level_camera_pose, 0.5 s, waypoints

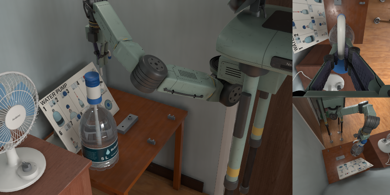R -187 648 1225, 0 100 1, 86 1 -50, 9. Base. Camera 1124, -1 56 83, 100 1 0
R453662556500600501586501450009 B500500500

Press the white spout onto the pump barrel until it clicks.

R452665555500600500586500450000
